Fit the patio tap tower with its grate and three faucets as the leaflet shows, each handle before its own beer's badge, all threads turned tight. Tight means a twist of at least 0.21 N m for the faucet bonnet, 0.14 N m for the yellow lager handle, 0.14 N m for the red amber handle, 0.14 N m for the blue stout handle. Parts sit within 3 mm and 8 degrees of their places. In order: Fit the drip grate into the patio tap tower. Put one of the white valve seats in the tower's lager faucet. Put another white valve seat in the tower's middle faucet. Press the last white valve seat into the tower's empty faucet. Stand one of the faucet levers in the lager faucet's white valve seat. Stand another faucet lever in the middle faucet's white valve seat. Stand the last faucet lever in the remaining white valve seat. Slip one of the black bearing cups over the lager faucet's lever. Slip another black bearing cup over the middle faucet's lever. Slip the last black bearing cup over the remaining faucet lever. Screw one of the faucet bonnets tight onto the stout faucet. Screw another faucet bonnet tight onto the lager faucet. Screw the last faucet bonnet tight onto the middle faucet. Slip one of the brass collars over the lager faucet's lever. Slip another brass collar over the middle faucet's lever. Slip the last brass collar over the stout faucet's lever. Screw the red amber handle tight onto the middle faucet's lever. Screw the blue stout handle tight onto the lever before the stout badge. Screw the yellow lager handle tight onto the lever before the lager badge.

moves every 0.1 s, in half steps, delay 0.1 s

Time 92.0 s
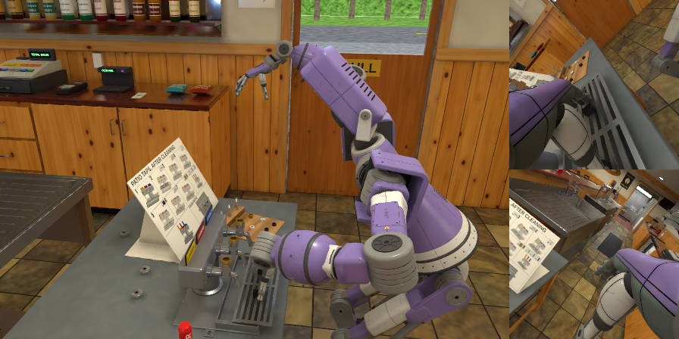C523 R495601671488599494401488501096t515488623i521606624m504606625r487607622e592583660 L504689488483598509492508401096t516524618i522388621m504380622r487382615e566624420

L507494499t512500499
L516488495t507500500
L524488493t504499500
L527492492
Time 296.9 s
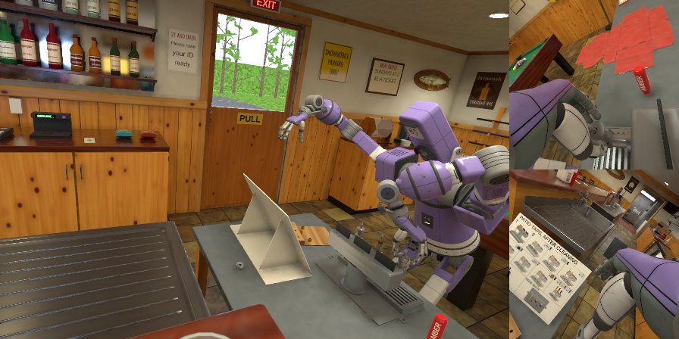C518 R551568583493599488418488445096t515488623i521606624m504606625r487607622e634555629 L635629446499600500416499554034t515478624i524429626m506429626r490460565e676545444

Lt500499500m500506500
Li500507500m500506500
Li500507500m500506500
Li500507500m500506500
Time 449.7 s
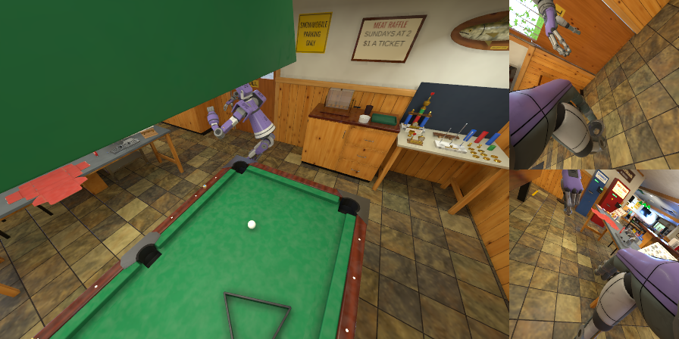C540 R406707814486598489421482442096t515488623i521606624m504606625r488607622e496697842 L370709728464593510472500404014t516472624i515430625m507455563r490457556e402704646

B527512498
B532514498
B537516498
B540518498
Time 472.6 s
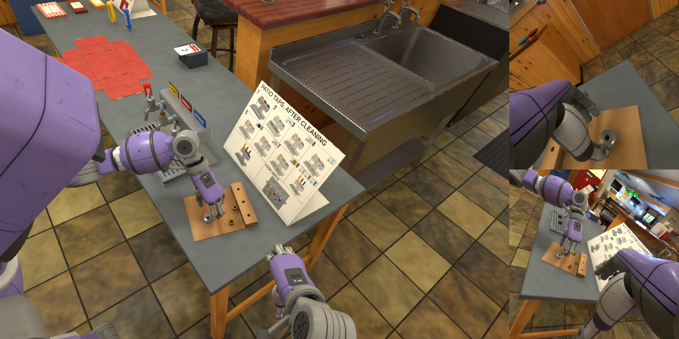C549 R528657310497598518485482597096t515488623i521606624m504606625r488607622e512647217 L484700381500600500427500569046t515483625i523422626m506423625r490460566e399664384

L500542500m500499500
L500530500
L500518500
hold
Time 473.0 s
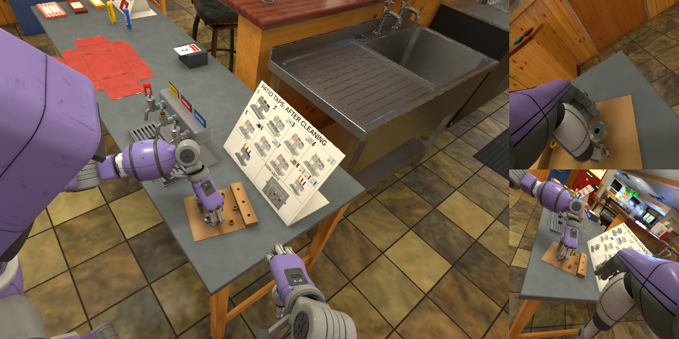C549 R528657310497598518485482597096t515488623i521606624m504606625r488607622e512647217 L484709381500600500429500570048t515484625i523422626m506421625r490460566e399666382

hold
hold
Lt500495500i500506500m500505500
hold
Lt500495500i500506500m500505500
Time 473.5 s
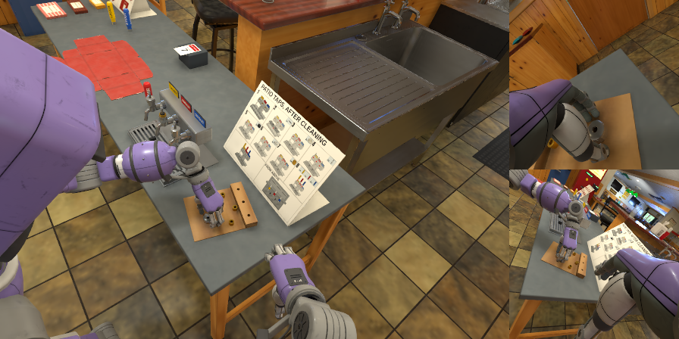C549 R528657310497598518485482597096t515488623i521606624m504606625r488607622e512647217 L484710381500600500429500570043t515482625i523425626m506424625r490460566e399667381

Lt500495500i500506500m500505500
Lt499495500i500506500m500505500
Lt499495500i500506500m500505500
Lt500495500i500506500m500505500
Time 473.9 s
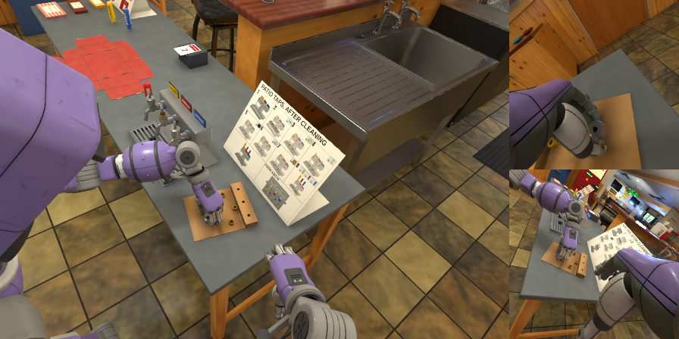C549 R528657310497598518485482597096t515488623i521606624m504606625r488607622e512647217 L484710381500600500429500570030t515476625i523432626m506430625r490460566e399667381

Lt500494500i500504500m500505500
Lt500499499i500501499m500505500
Lt501493498i500505499m500502499
Lt501485496i499508498m500505498r500500498
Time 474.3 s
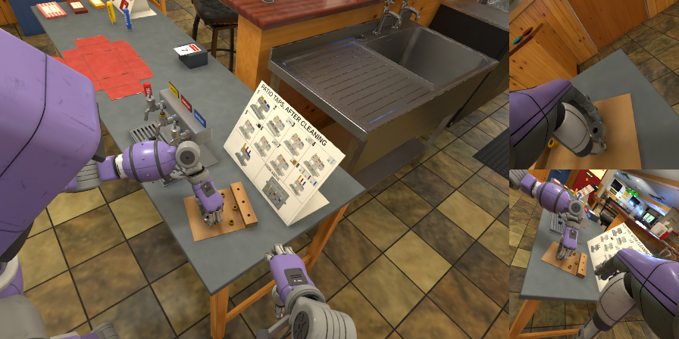C549 R528657310497598518485482597096t515488623i521606624m504606625r488607622e512647217 L484709381500600500429500570027t515476625i524434626m506434626r490460566e399667381

Lt501482496i499509498m500505497r500500497
L500494500
L500486500t502484496m500507497r500500497
L500476500i498509497r500500497
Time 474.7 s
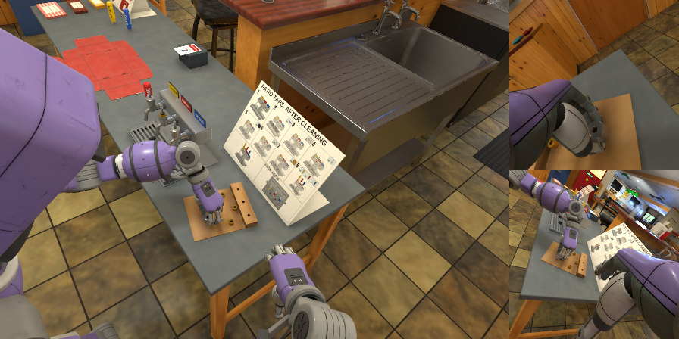C549 R528657310497598518485482597096t515488623i521606624m504606625r488607622e512647217 L484709381500600500429500570024t514473625i524435626m506434625r490460563e399667381

L500470500t503484495
L500472500t503483495i498510497r500500497
hold
Lt502482495r500499497
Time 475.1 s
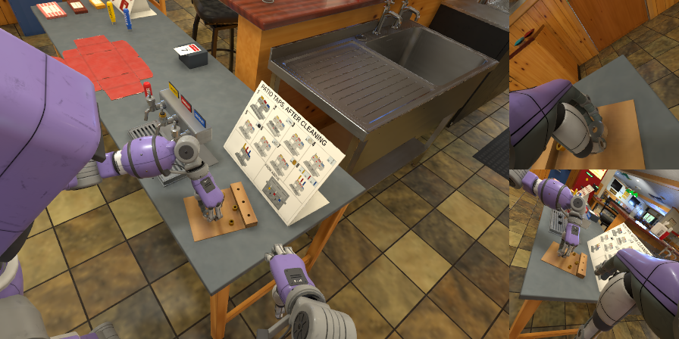C549 R528657310497598518485482597096t515488623i521606624m504606625r488607622e512647217 L484704381500600500429500570024t515473624i524435626m507434625r490459559e399665383

Lm499508497
hold
L500486500t502481495i498511497r500499499
L500464500
L500436500t502480494m500508497r499499499
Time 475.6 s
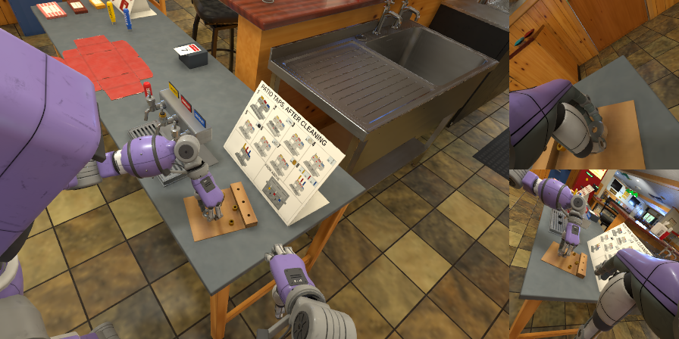C549 R528657310497598518485482597096t515488623i521606624m504606625r488607622e512647217 L484703381500600500429500570024t515473624i524435626m506434625r490458557e399665383

L500412500i499512496
L500408500m500509497
L500428500t502479494
L500454500
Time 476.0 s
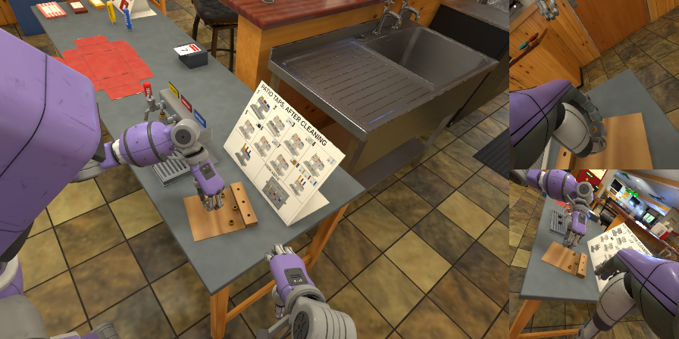C549 R528657310497598518485482597096t515488623i521606624m504606625r488607622e512647217 L484687381500600500429500570024t515473624i524436626m506434625r489457556e401660386

L500478500
hold
hold
hold
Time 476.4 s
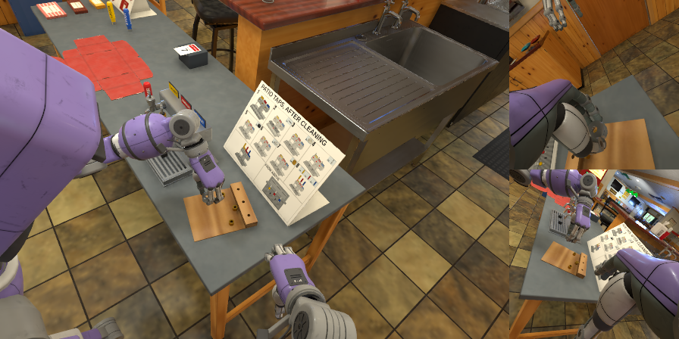C549 R528657310497598518485482597096t515488623i521606624m504606625r488607622e512647217 L484681381500600500429500570024t515473624i525436625m506434625r489457556e402658388

B501502500
B505507500
B512514500
B518522501
B524529501
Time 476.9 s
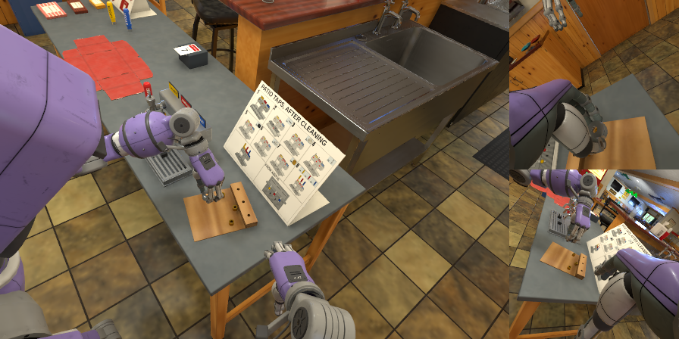C549 R527657313497598518485482597096t515488623i521606624m504606625r488607622e512647221 L484681383500600500429500570024t515473624i525436625m506434625r489457556e402658391

B527532501
B529535501
B528535501
B527533501
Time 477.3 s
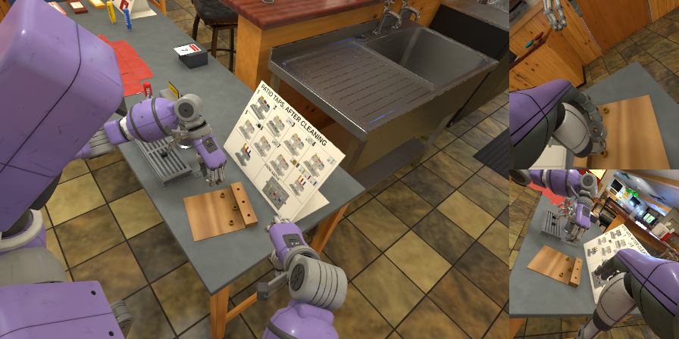C549 R528657330497598518485482597096t515488623i521606624m504606625r488607622e512647237 L484681401500600500428500570024t515473624i525436625m506434625r489457556e402658407

B524529501
B519523501
B513516501
B506508500
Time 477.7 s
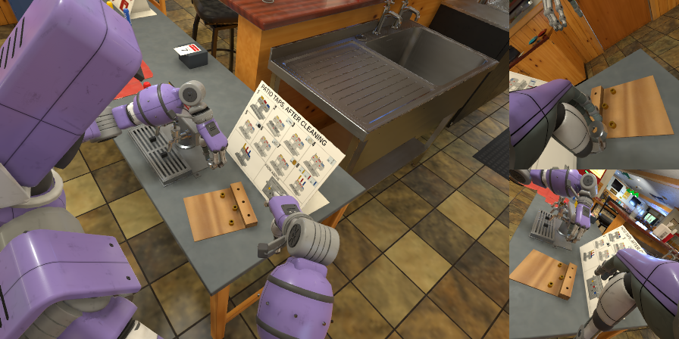C549 R528657347497598517484482597096t515488623i521606624m504606625r488607622e513647253 L484681417500600500428500570024t515473624i525436625m506434625r489457556e402658423

hold
hold
hold
hold
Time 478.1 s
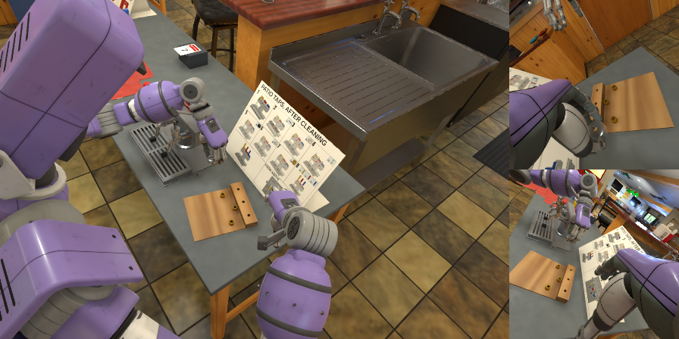C549 R528657349497598518484482597096t515488623i521606624m504606625r488607622e512647256 L484681419500600500428500570024t515473624i525436625m506434625r489457556e402658426

hold
hold
hold
R508478492500504500500 L497476503500496500500t504479494i497512497
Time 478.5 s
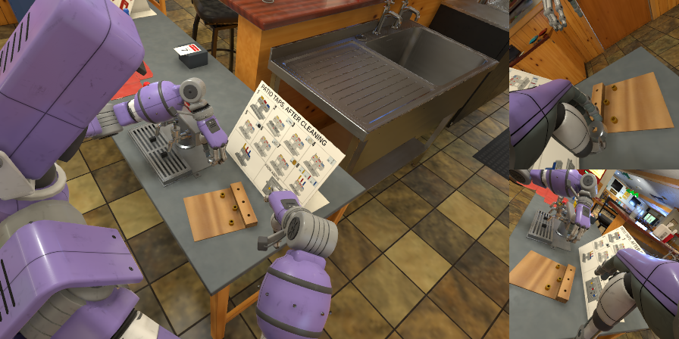C549 R528657349497598518484482597096t515488623i521606624m504606625r488607622e512647256 L484681419500600500428500570024t515473624i525436625m506434625r489457556e402658425

R517454481500510500500 L490450509500488500500
R532428466501520502500 L477422521500468500500
R541416455501526502500 L461414532500448500500
R548404447502530501500 L449414541500432500500
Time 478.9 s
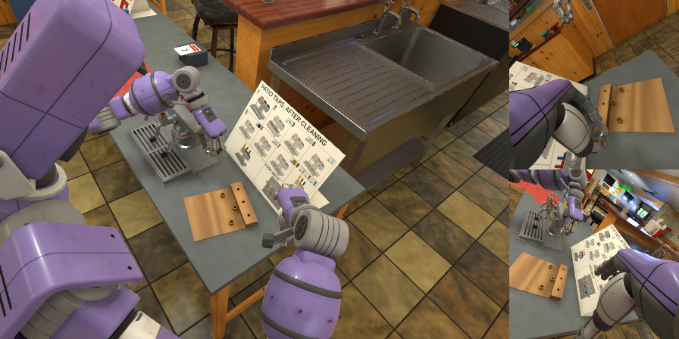C549 R533647344497598518494482598096t515488623i521606624m504606625r488607622e513643254 L481670422500600500419500558024t516473624i523435626m506435625r489457556e400655428

R551404444502532499500 L444430545498426501500
R554402441502534499500 L441444548498422501500t501479494i498513496
R552408442501532502500 L443458547498422501500
R554406441501532502500 L443464549500422500500
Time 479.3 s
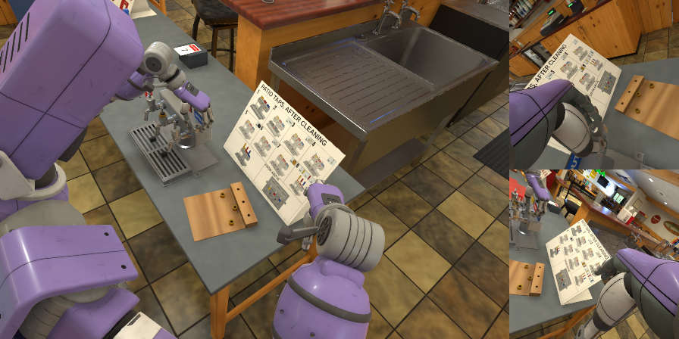C549 R543627333502598520516480597096t515488623i521606624m504606625r488607622e514633250 L469656431500600499400500509024t516473624i523435626m506435625r489457556e387650432

R553410444501532502500 L445472547500424500500
R554408441502534499500 L443478549500422500500
R556408441502534499500 L443482547500422500500
R557408438502536499500 L443486547500424500500
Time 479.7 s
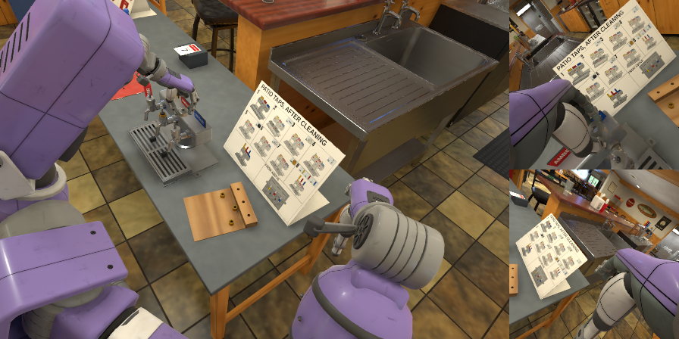C549 R553611322504598520535480591096t515488623i521606624m504606625r488607622e516624250 L460651440501600500407501463024t516473624i523435626m506435625r489457556e375645433

R556412441502536499500 L448490544500430500500
R556414441500534500500 L458494537500442500500e480482502
R555420443499534498500 L470496525500458500500e480478503
R545442452499528498500 L483498513500478500500e487480504
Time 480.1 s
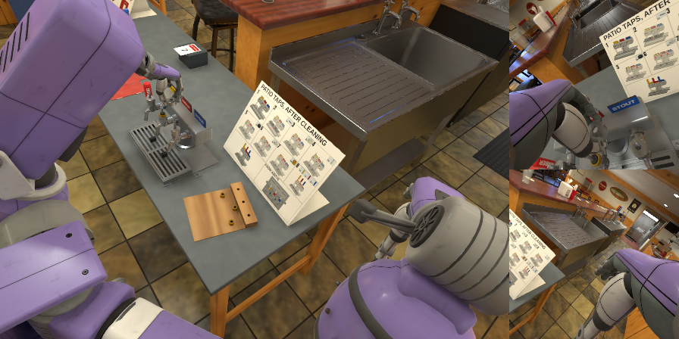C549 R566590308509598520559479578096t515488623i521606624m504606625r488607622e519613255 L448649449502600500439501421024t516473624i523435626m506435625r489457556e369642433

R532468466499520498500 Lt500479494
R518486483499510498500
hold
hold
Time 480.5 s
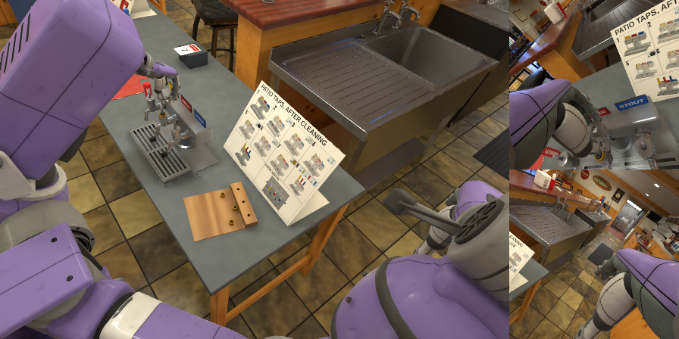C549 R571584302512597519568478570096t515488623i521606624m504606625r488607622e520607258 L447649450502600500444501417024t514473624i523435626m506434625r489457556e367639433

hold
R500500500 L493506506500490500500
L485510513500478500500
L478514519500470500500
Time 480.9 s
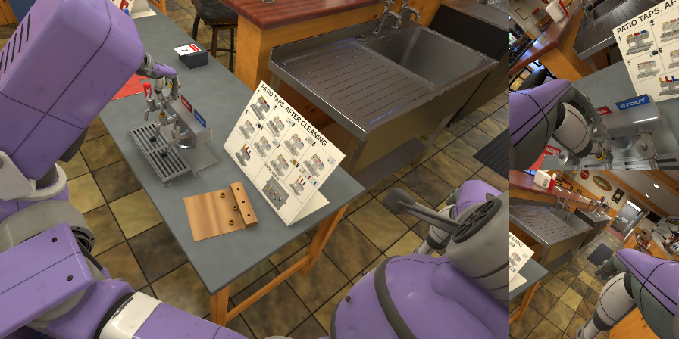C549 R571584302512597519568478570096t515488623i521606624m504606625r488607622e520607258 L446649451502600500447501415024t513473624i523436626m506434625r489457556e367639433

L476514519500468500500e487486499
L474516520500468500500t503479494e481482499
L474514520500468500500e487486499
L478514519501470502500e494496500
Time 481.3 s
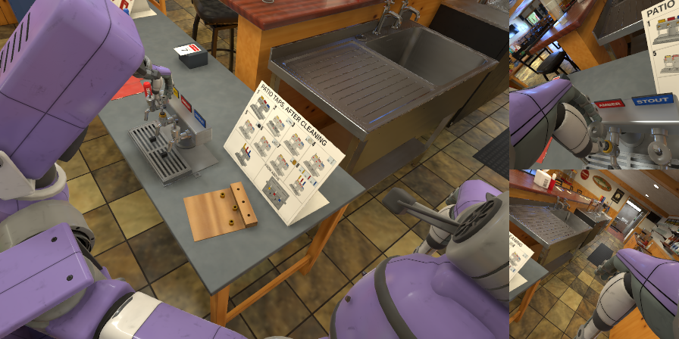C549 R571584302512597519568478570096t515488623i521606624m504606625r488607622e520607258 L441652455502600501468501405024t514473624i523436626m506434625r489457556e364637433

L483510515501476502500
L490506509500486500500
hold
L498500501
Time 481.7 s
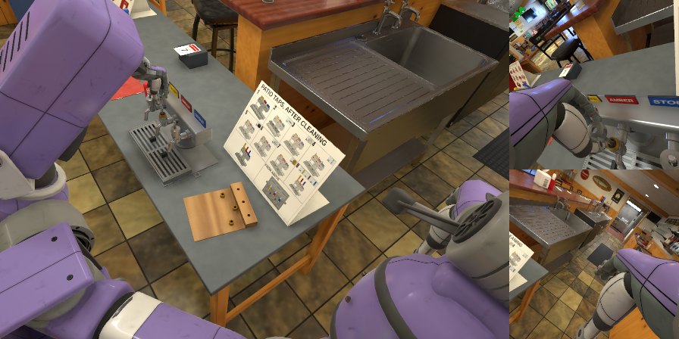C549 R572584302512597519568478570096t515488623i521606624m504606625r488607622e520607258 L438654458502600501481501402024t514473624i523436626m506434625r489457556e363637433

hold
L501500502
L496500509
L492500517
L494500514
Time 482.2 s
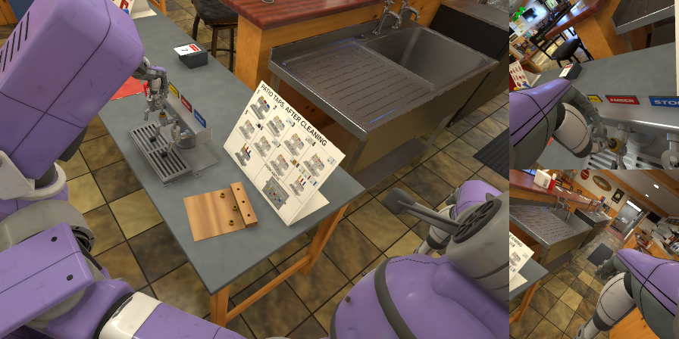C549 R572584302512597519568478570096t515488623i521606624m504606625r488607622e520607258 L438654458502600501481501402024t514473624i523436626m506434625r489457556e363636433

hold
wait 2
L500498500
hold
hold
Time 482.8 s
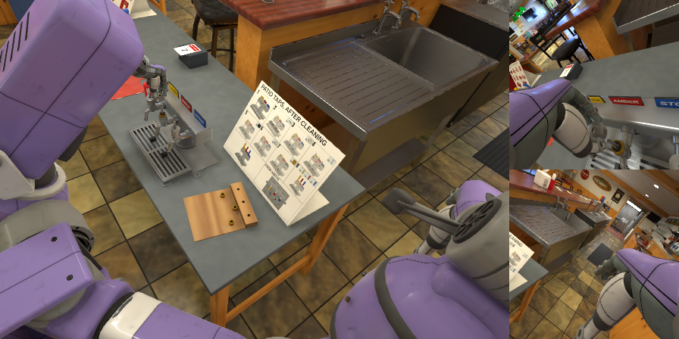C549 R571584302512597519568478570096t515488623i521606624m504606625r488607622e520607258 L437654460502600501481501402024t514473624i523436626m506434625r489457556e362636432

Lt504479494
hold
hold
L503510489499500498500
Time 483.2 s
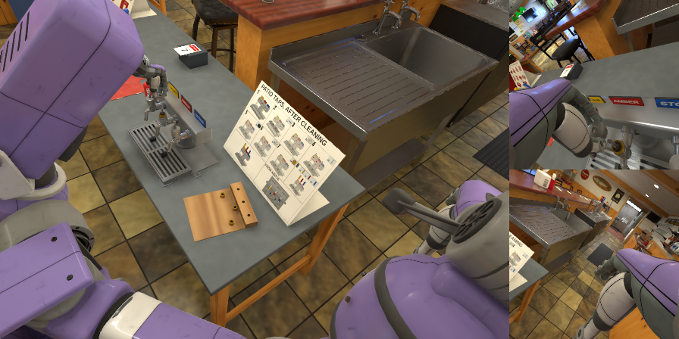C549 R571584302512597519568478570096t515488623i521606624m504606625r488607622e520607258 L437654460502600501481501402024t515474625i523435626m506435625r489457556e362636432

L506520478
L505528482501500498500
L502528493
L499524498
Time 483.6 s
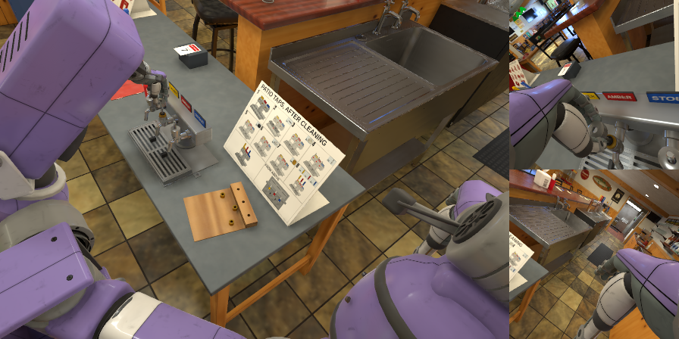C549 R572584302512597519568478570096t515488623i521606624m504606625r488607622e520607258 L438658457503600501481502402024t515474625i523435626m506435625r489457556e361637432

L500518500
L500514500
L500512500
hold
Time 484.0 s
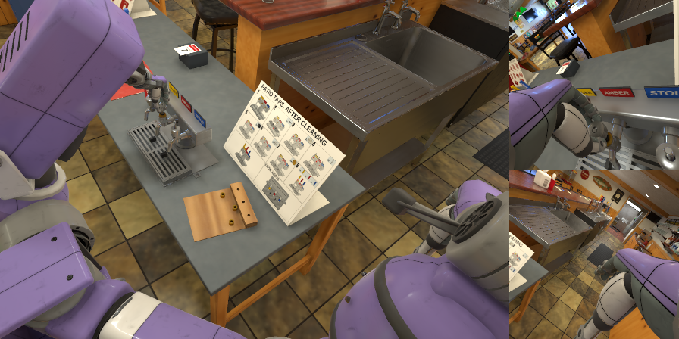C549 R571584302512597519568478570096t515488623i521606624m504606625r488607622e520607258 L438662457504600501481502402024t515474625i523435626m506435625r489457556e360638431

L500504500
hold
Lt501479494
L500500500
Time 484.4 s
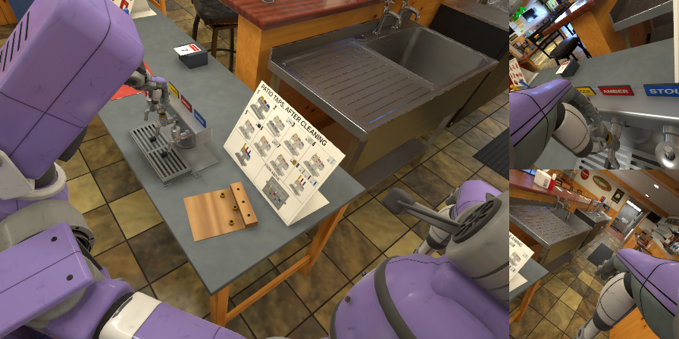C549 R571584302512597519568478570096t515488623i521606624m504606625r488607622e520607258 L438663457504600501481502402024t515474625i523435626m506435625r489457556e359638431

L500510500498500501500
L498520501498500499500
L498524501
L498518501
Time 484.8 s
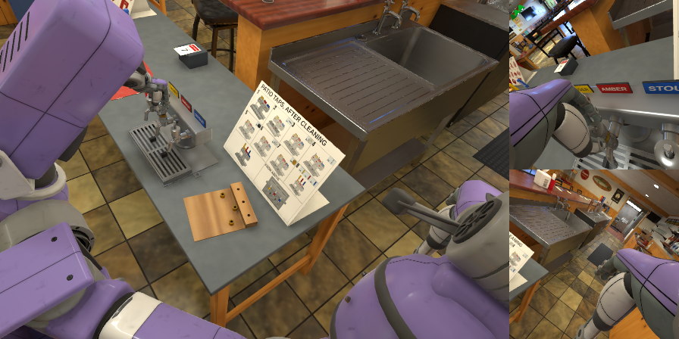C549 R572584302512597519568478570096t515488623i521606624m504606625r488607622e520607258 L438665457504600500481501402024t514474624i523436626m506434625r489457556e359638430

L500512500
L500510500
L500508500
hold
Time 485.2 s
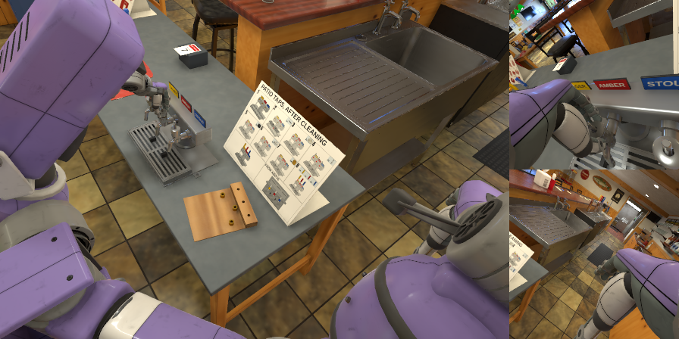C549 R572584302512597519568478570096t515488623i521606624m504606625r488607622e520607258 L438668457504600500481501402024t514474625i523436626m506435625r489457556e358639430

hold
L499504502498544501500t503476493i498514495
L499504502499590502500t503474491i498515494m500510496
L500504500500608500500t503473491
L499504498500606500500t501473491
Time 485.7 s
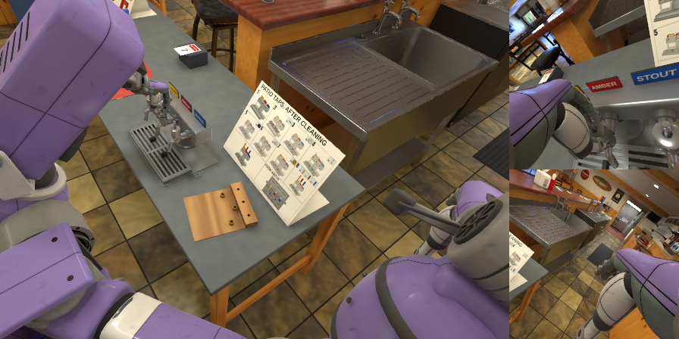C549 R572584302512597519568478570096t515488623i521606624m504606625r488607622e520607258 L438668457504600499463500407024t515474625i523436626m506435625r489457556e350631428

L502502499499598498500i498516495
L502502501499592498500
L501502502499592498500e517554508
L501502502498598499500
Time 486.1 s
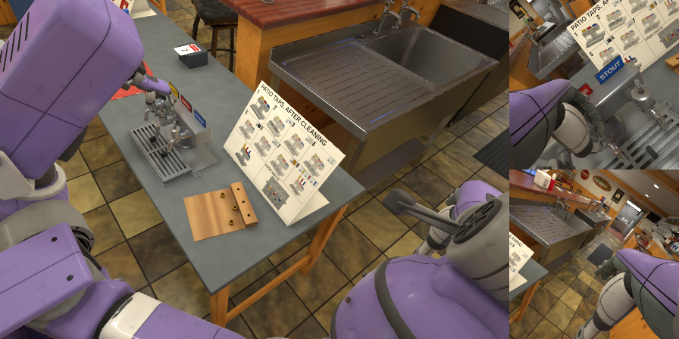C549 R572584302512597519568478570096t515488623i521606624m504606625r488607622e520607258 L438668457501600497408500461023t515473624i524436625m506435625r489457556e344617427

L502504499498606501500
L502504499499614498500
L501502498500616500500
L501502498500616500500
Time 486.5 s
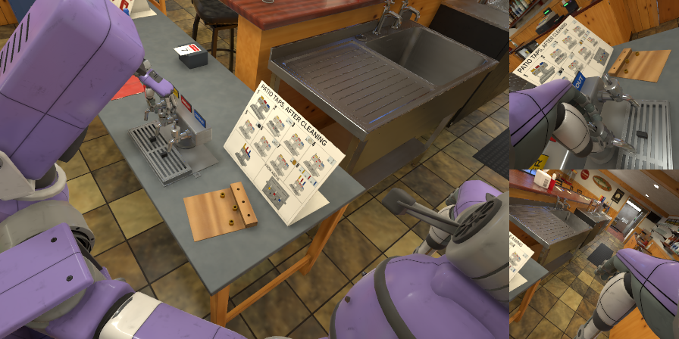C549 R571584302512597519568478570096t515488623i521606624m504606625r488607622e520607258 L438668457499600496405501532023t515473624i524435626m506435625r489457556e357636430

L503502497500614500500e614496528
L503502497498598501500e588470523
L501502498501582502500e564460520
L501502498501572502500e548452516
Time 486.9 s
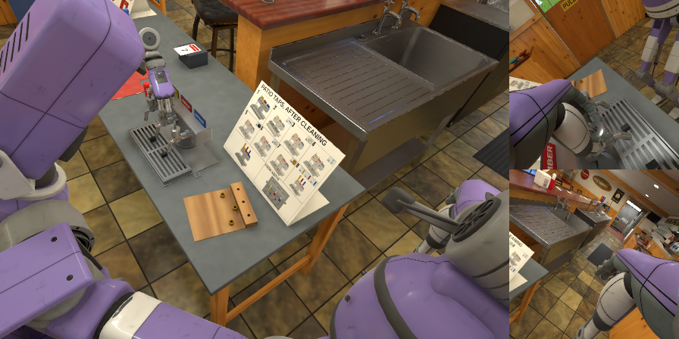C549 R571584302512597519568478570096t515488623i521606624m504606625r488607622e520607258 L438668457498600497454501589023t515473624i524436626m506435624r489457556e378637436

L501502496500570500500e537438514
L501502498500568500500e537428513
L501502498500566500500e536428509
L501502498500568500500e538432504
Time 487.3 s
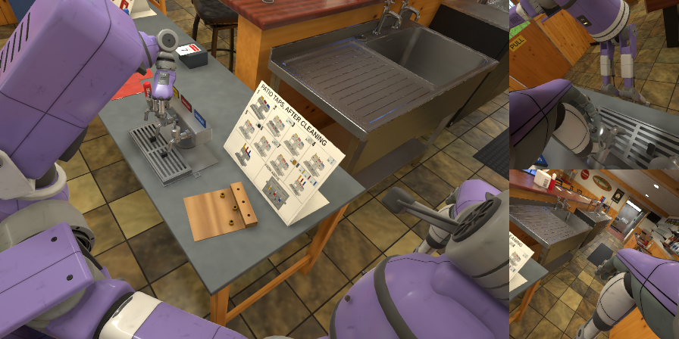C549 R571584302512597519568478570096t515488623i521606624m504606625r488607622e520607258 L438668457496600499501501600023t515474625i524436625m506436624r489457556e386626439

L499502498500584500500e544434500
L499502498500596500500e543438496
L499502498501596502500e536446494
L498500499499584502500t501473491m501508497
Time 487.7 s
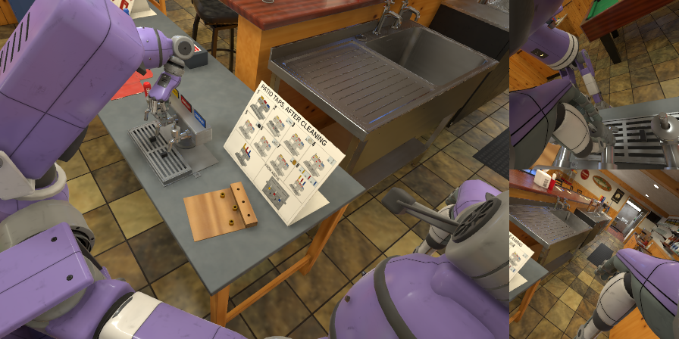C549 R571584302512597519568478570096t515488623i521606624m504606625r488607622e520607258 L438668457497600502553500585023t515474625i524436625m506436624r489457556e394613439

L498500499499554502500e512480497
L499502498498526501500
hold
hold
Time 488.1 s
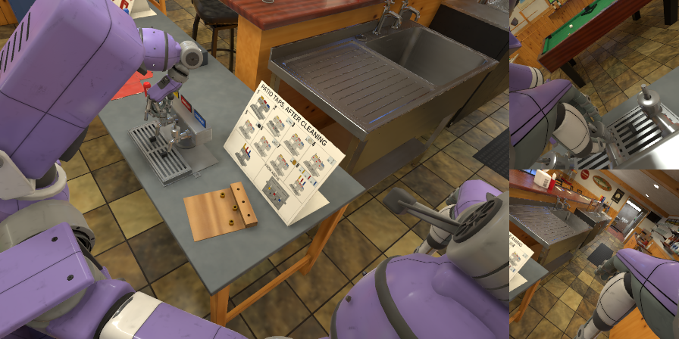C549 R572584302512597519568478570096t515488623i521606624m504606625r488607622e520606258 L438668457497600503582501557023t514474624i524436625m507435625r489457556e397607438

Lt502477493i498513496m499507498
Lt501490498i499505498m500503499
Lt500501500i500499500m501500500
Lt500501500m501499500
Lt500501500i500498500m500498500
Lt500501500i500498500m500497500
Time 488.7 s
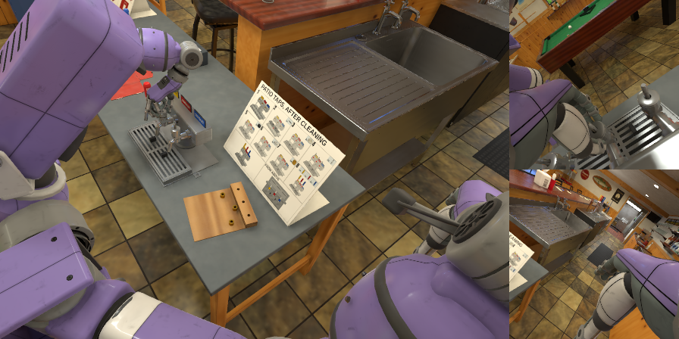C549 R571584302512597519568478570096t515488623i521606624m504606625r488607622e520607258 L437668457497600503582501557027t514477625i524435626m507434625r489457556e397607438

Lt500503500i500495500m500495500
Lt500502499i500495500m500497500r500502505
Lt500500499m499498500r501501505
Lt501499500r501500506
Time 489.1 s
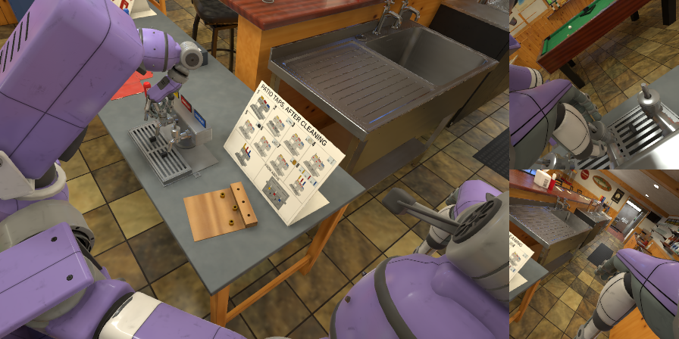C549 R571584302512597519568478570096t515488623i521606624m504606625r488607622e520607258 L437668456497600502583501556034t514479625i524431626m507430625r489458557e397607438

L501500502500498500500t501499500r500501506
L500500500500462500500
L500500500500418500500t500499500r500501503
L500500500500390500500e470514504
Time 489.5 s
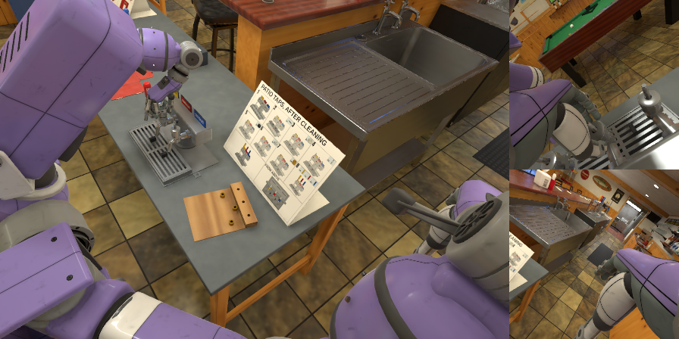C549 R572584302512597519568478570096t515488623i521606624m504606625r488607622e520607258 L438668457497600502578501563034t515478624i524429625m506429625r490460565e397608438

L501500502500384500500
L500500500500380500500e433506504
L500500500500380500500
L500500500499382498500
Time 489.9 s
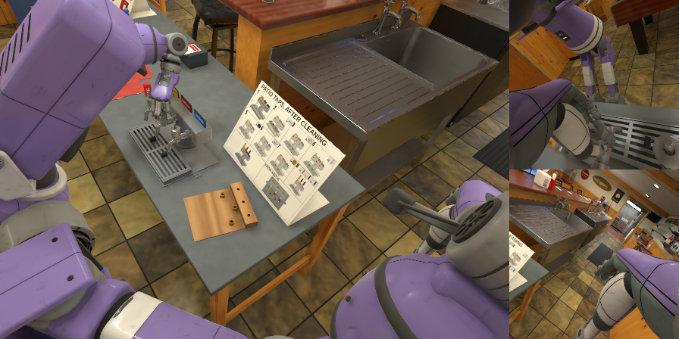C549 R572584302512597519568478570096t515488623i521606624m504606625r488607622e520607258 L438669457496600500509500600034t515477624i524429625m506429625r490460566e389611439

L501500502499382498500e389504488
L501498502499382498500
L500498500499382498500
L500498500501386498500
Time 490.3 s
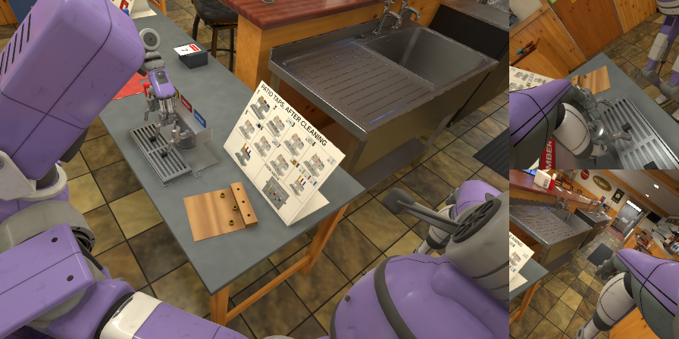C549 R571584302512597519568478570096t515488623i521606624m504606625r488607622e520607258 L438669457496600497432500574033t515477624i524429625m506429625r490460566e367611437

L500500500501388498500
L500498500501398498500
L499498498501404498500
L499498498501410498500
